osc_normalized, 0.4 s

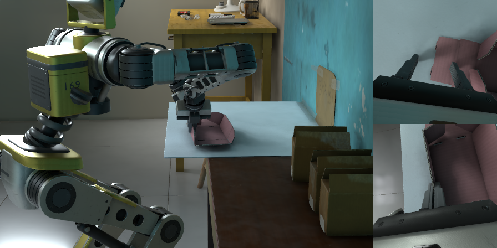R 444 95 38, 28 49 -82, 87 -50 0, 2. L 593 267 22, 40 -24 -88, -51 -86 1, 72. Base. Camera -745 -1535 631, 56 78 -28, 81 -59 -1

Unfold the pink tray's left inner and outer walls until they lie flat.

[0.000, 0.000, 0.000, 0.000, 0.000, 0.000, 1.00, -0.025, -0.084, 0.194, 0.000, 0.000, 0.000, 0.42, 0.000, 0.000, 0.000]
